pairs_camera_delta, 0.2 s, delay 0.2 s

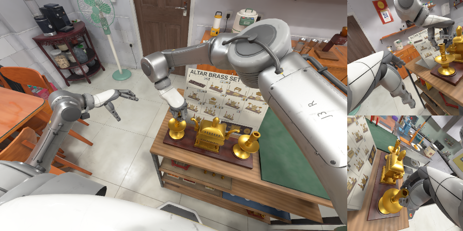R 16 -2 611, 0 63 78, 70 55 -45, 21, tips 15 30 134, 26 68 136, 7 67 135, -11 45 62. L -218 -31 637, 44 47 77, -55 81 -18, 104, tips 9 10 133, 25 -112 135, 6 -113 135, -11 -113 131. Base. Camera 652, 0 -63 -78

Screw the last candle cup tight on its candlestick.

R: position x=+0 y=+0 z=+2 rotation rx=-0.2 ry=+32.8 rz=+40.6 grip=-15 thumb thumb_x=+0 thumb_y=+13 thumb_z=-3 index index_x=-2 index_y=-10 index_z=-3 middle middle_x=+0 middle_y=-5 middle_z=-2 ring ring_x=+0 ring_y=+0 ring_z=-1 | L: position x=+0 y=+0 z=+0 | base forward=+0 left=+0 turn_left=+0.0
